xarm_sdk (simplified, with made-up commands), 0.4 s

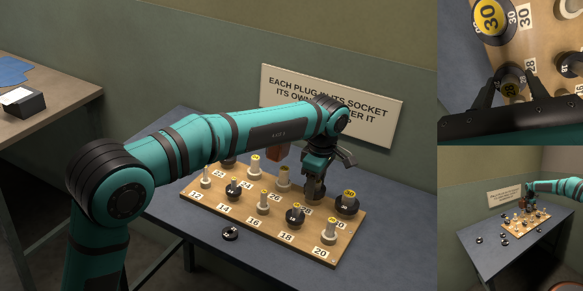R 726 -272 43, 0 0 -100, -100 6 0, 56. Camera -194 -516 830, 71 41 -58, 50 -86 0
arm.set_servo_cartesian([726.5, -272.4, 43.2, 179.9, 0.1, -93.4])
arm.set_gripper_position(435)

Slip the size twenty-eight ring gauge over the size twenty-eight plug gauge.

arm.set_servo_cartesian([726.2, -272.1, 34.0, 180.1, 0.0, -93.4])
arm.set_gripper_position(397)
